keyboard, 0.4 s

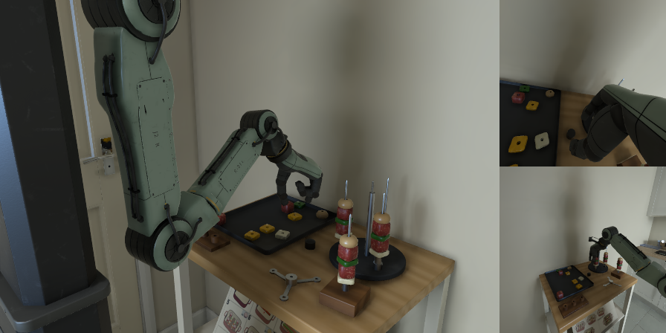R 120 429 1016, -6 98 20, 97 0 26, 29, tips 20 23 149, 20 89 150, 8 53 89, -14 49 79. Base. Camera 584, 0 32 95, 100 1 0

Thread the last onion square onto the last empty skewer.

> a12 f21 w24 k1 q15 l1
